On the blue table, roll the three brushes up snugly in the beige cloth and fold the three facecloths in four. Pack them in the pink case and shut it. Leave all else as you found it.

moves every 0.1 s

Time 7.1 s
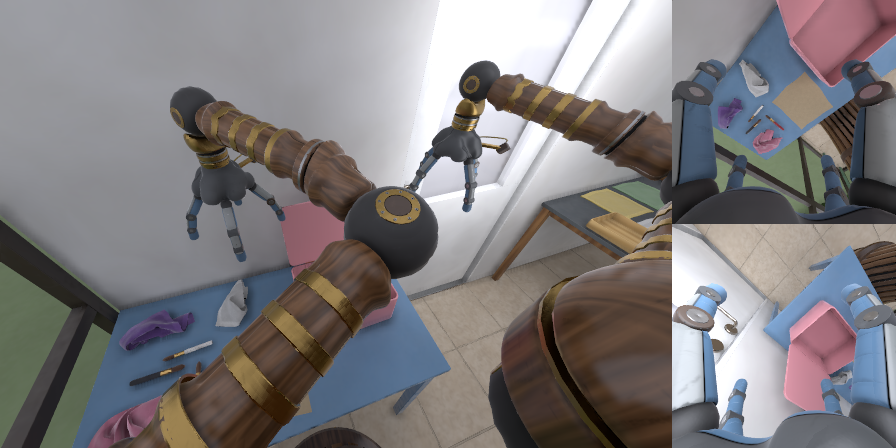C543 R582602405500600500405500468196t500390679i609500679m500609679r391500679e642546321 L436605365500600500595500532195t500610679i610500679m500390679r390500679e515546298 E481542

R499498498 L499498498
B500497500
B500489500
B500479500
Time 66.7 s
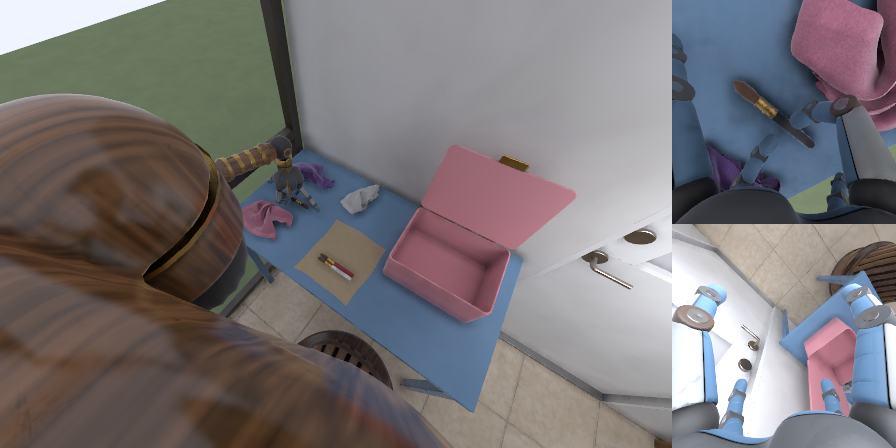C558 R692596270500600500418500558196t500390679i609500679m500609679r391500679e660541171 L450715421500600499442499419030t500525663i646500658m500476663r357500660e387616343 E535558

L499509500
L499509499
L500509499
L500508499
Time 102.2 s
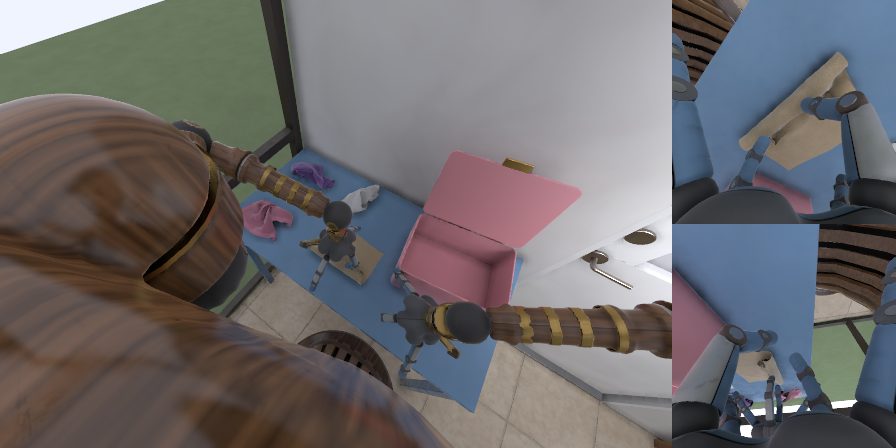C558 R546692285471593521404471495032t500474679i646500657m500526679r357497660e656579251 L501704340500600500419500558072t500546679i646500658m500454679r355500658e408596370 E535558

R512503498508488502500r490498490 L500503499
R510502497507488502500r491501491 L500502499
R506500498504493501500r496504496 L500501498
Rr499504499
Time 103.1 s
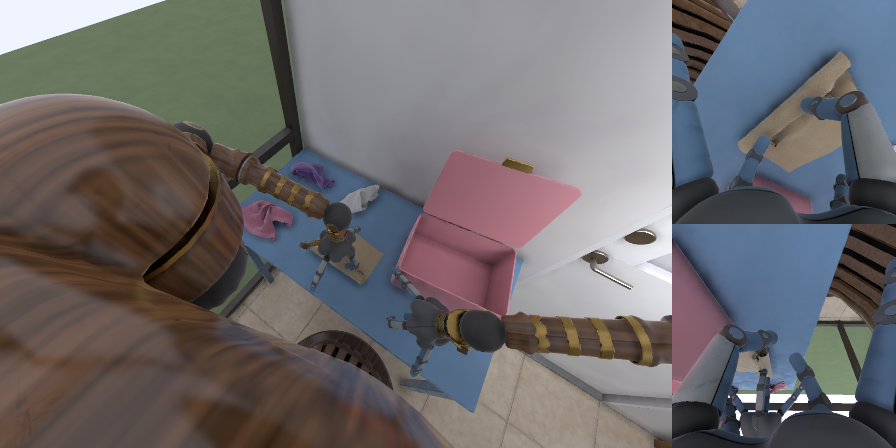C558 R550694285466591525407471479032t500474679i646500657m500526679r355500659e659574246 L501705340500600500419500558072t500546679i646500658m500454679r355500658e408597370 E535558

L500501499
L500503499
L500504499
L500504499
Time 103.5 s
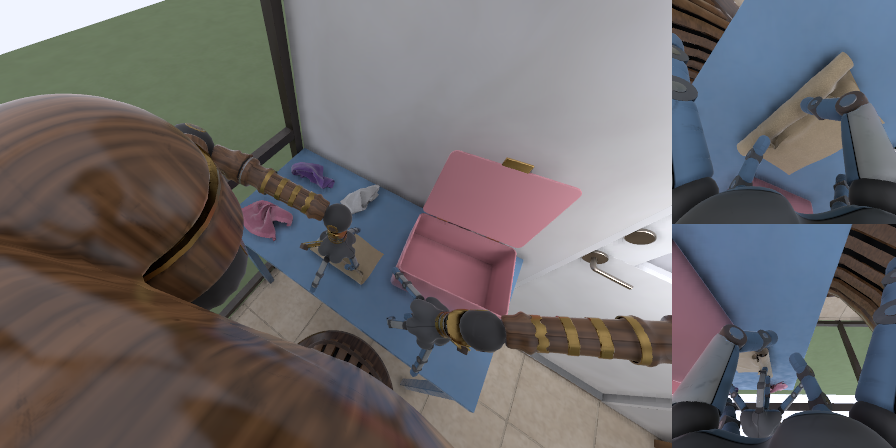C558 R550694285466591525407471479032t500474679i646500657m500526679r355500659e659574246 L501707340500600500419500558072t500546679i646500658m500454679r355500658e408598369 E535558

hold
hold
hold
L500502499
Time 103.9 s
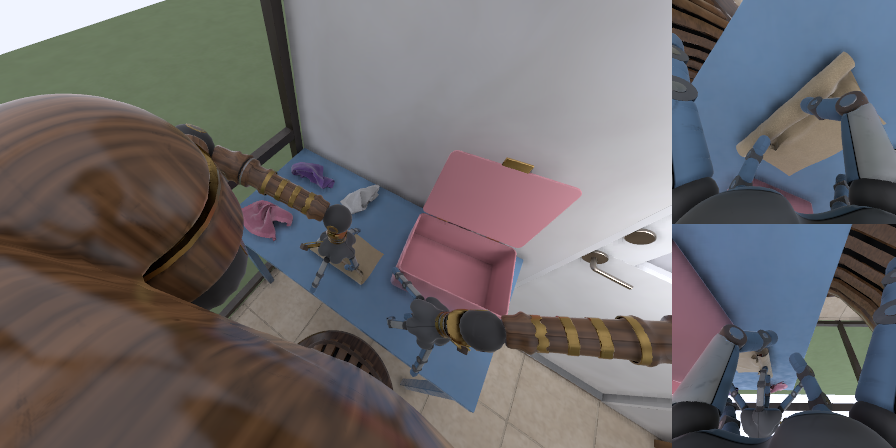C558 R550694285466591525407471479032t500474679i646500657m500526679r355500659e659574246 L501708340500600500419500558071t500546679i646500658m500455679r355500658e408598369 E535558

L500505499
L500504499
hold
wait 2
L500500499
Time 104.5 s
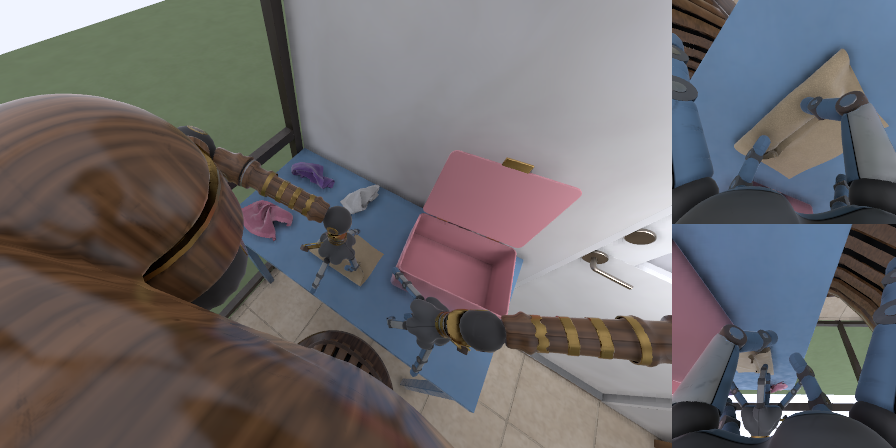C558 R550694285466591525407471479032t500474679i646500657m500526679r355500659e659574246 L501709340500600500419500558071t500546679i646500658m500455679r355500658e408599369 E535558

L500502499
hold
hold
hold
L500500499
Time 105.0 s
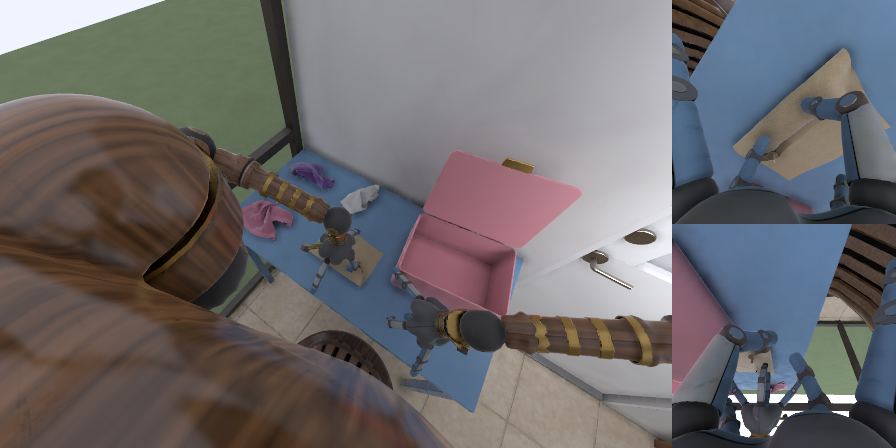C558 R550694285466591525407471479032t500474679i646500657m500526679r355500659e659574246 L501710340500600500419500558071t500546679i646500658m500455679r355500658e409600369 E535558

L500502499
hold
hold
hold
hold
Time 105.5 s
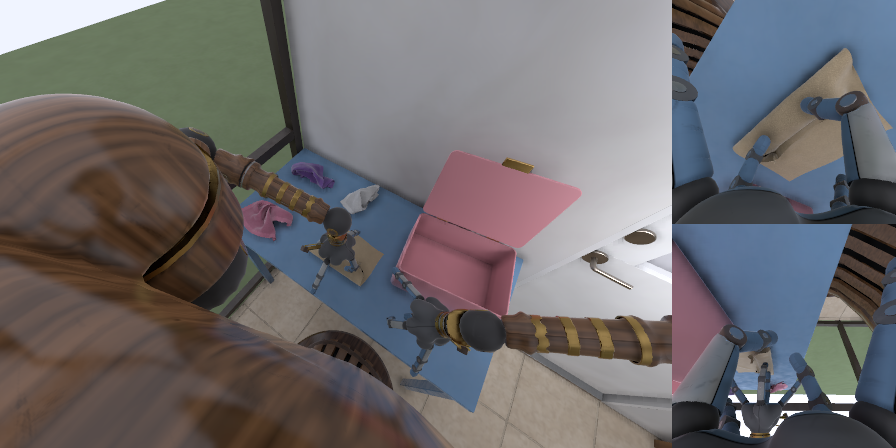C558 R550694285466591525407471479032t500474679i646500657m500526679r355500659e659574246 L501711340500600500419500558071t500546679i646500658m500455679r355500658e409600369 E535558

L501500501
L502500502
L502499503m500499501
L502499503m500498501
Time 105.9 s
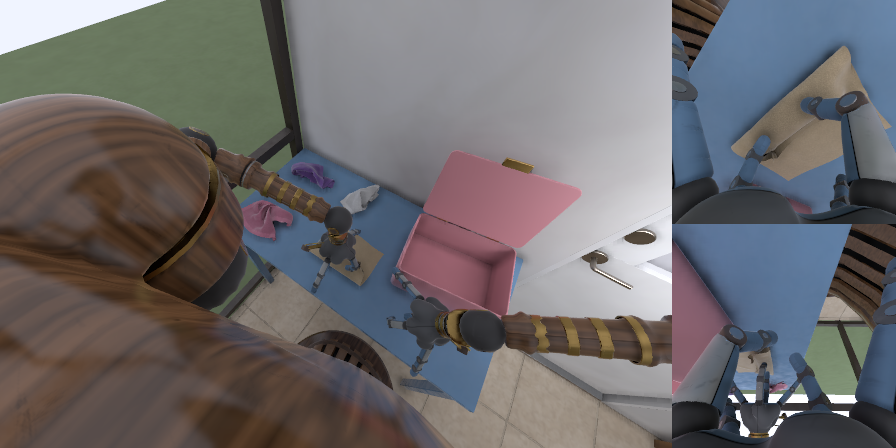C558 R550694285466591525407471479032t500474679i646500657m500526679r355500659e659574246 L501711341500600500419500558071t500546679i646500658m500455679r355500658e409600369 E535558

L502500503
L503499502
L503499503
L503499503m499499500
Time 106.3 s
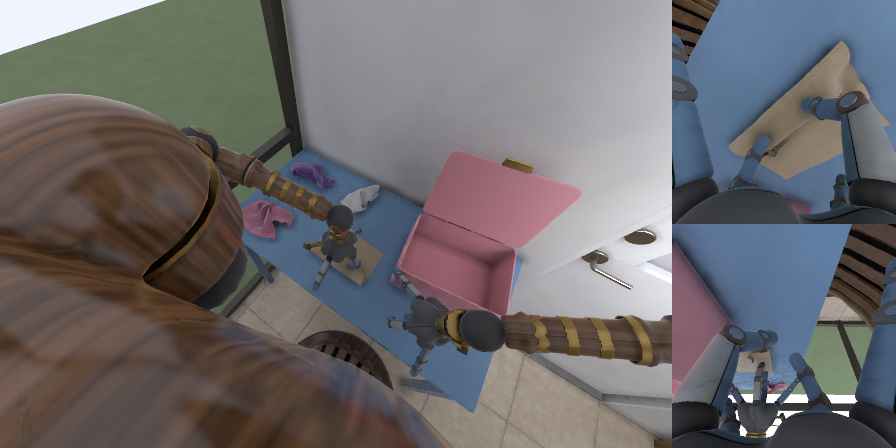C558 R550694285466591525407471479032t500474679i646500657m500526679r355500659e659574246 L502711343500600500419500558072t500545679i646500658m501454679r355500658e410600370 E535558

L502499503
L502500503
L503499503t500501500
L503499503m498499500
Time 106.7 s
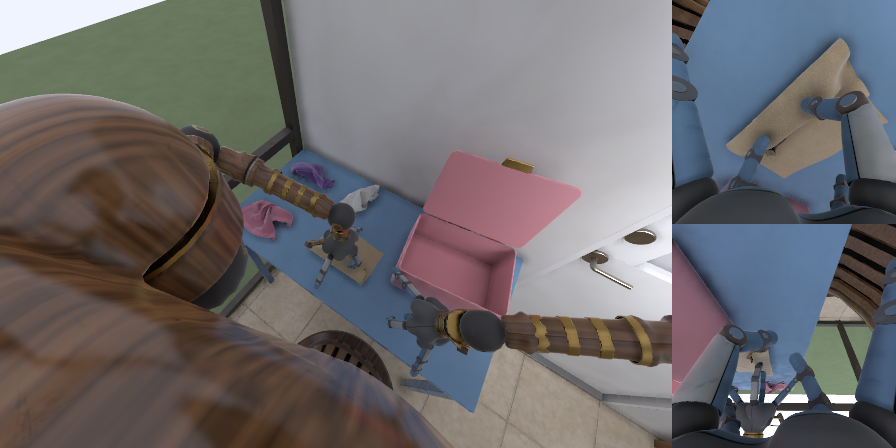C558 R550694285466591525407471479032t500474679i646500657m500526679r355500659e659574246 L504711345500600500419500558072t500546679i646500658m500454679r355500658e411600370 E535558

L502499503m499500500
L502499503
L503499502
L503499502
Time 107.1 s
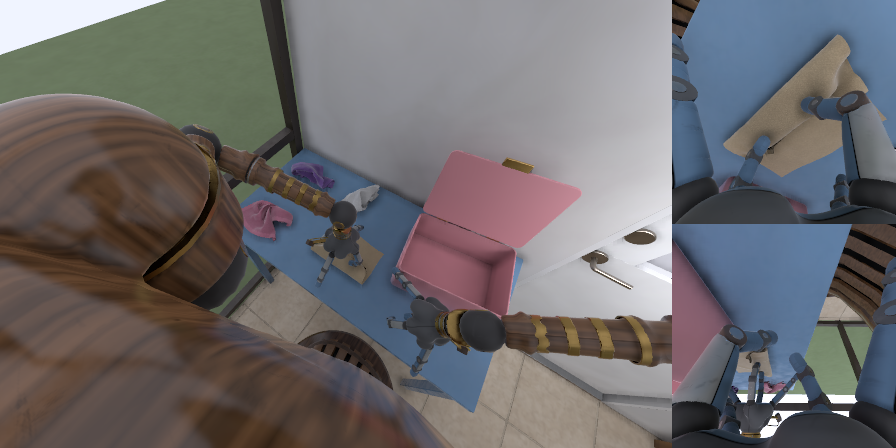C558 R550694285466591525407471479032t500474679i646500657m500526679r355500659e659574246 L505711346500600499418500558072t500546679i646500658m500454678r355500658e412600370 E535558

L503499503m500499501
L502499503
hold
Lm500501500
